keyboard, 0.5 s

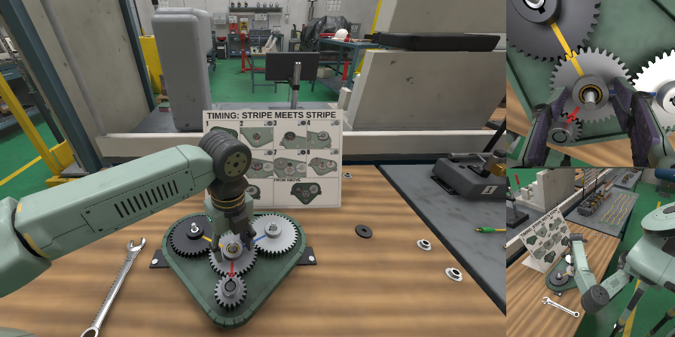R -47 427 300, 0 100 0, 83 0 56, 61. Base. Camera 485, 0 57 82, 100 0 0

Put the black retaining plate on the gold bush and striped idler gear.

> d12 r49 w2 e1
